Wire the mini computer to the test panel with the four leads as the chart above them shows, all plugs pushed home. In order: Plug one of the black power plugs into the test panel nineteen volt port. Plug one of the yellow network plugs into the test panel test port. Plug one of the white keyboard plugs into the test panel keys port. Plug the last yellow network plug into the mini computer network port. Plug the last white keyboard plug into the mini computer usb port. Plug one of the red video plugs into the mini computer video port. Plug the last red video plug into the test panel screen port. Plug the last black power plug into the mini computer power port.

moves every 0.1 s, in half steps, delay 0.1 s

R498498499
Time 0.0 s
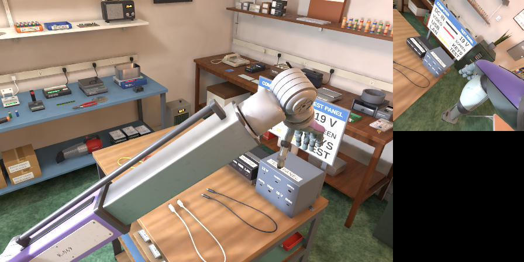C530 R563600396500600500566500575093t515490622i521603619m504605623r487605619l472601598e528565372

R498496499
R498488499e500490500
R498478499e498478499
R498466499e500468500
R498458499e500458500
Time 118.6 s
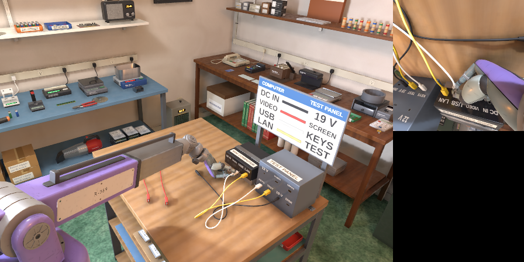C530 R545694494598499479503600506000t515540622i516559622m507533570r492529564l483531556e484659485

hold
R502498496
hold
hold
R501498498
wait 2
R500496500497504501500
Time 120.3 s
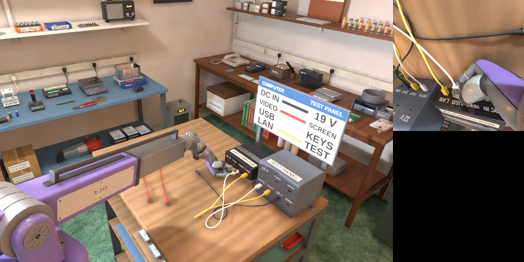C530 R546693495596501473500600503000t515540622i516559622m507533570r492529564l483531556e486658490

R507500503499500493500t501515494
R509500504
R509498504499500497500t502515494i503485495
R509498504
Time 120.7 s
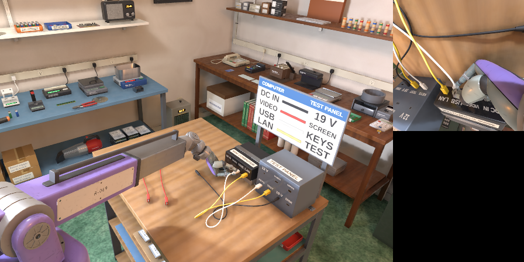C530 R547693495596498473503600502000t514540622i516559621m507533570r492529564l483531556e486660491

R510498506t502519492i503481494
Rt502522489i503478491
R509498504t502526487i504475489
Rt502529484i505472487
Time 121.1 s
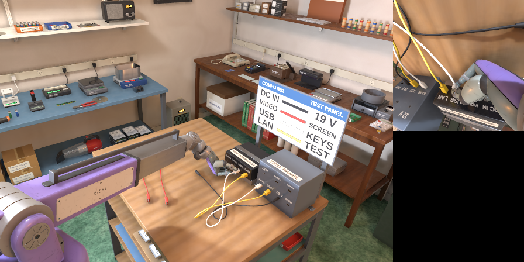C530 R547693496596498473503600502000t516540622i516558621m507533570r492529564l483531556e487660492

Rt503532482i506469485
Rt503534480i506467483
R508498501i506467483
R510498502
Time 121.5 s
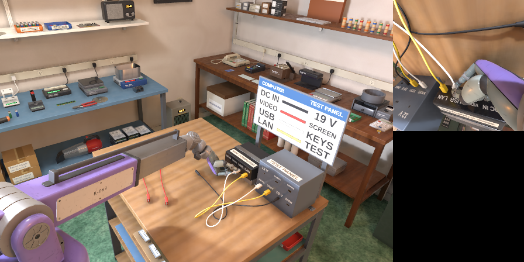C530 R548693496596497473503600502000t516540622i517557621m507533570r492529564l483531556e487660492

R512498503500498500500
R514498504500496500500
R516496504500494500500
R519496506500492500500t503532481
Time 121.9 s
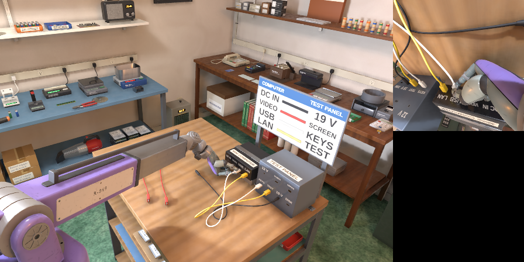C530 R548693497596497473503600501000t516540622i517558621m507533570r492529564l483531556e488660492

R519498506500490500500
R517498505
R519496506501494498500t505534479i506468484
hold
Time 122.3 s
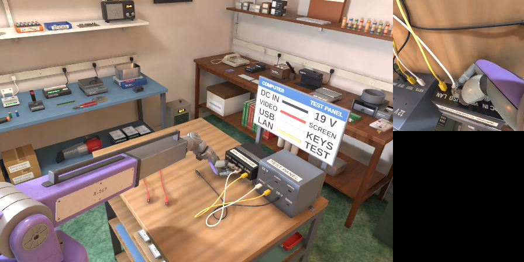C530 R549693497597498478503600501000t517541622i517558621m507533570r492529564l483531556e488660491

hold
R509498499t502526486i504475490
R502500494t500509496i501491497r500500499
R502500494502498501500t500499500i500499500r500500501
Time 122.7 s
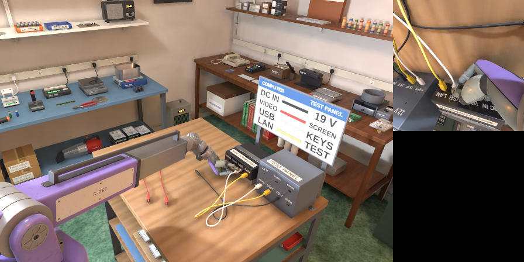C530 R549693497598497479503600501000t516541621i517559622m507533570r492529564l483531556e487660490

Ri501500500r499500500
Rt501500500i500501500r500500499
Rt501500500r500500499
Rt501498499i500502500
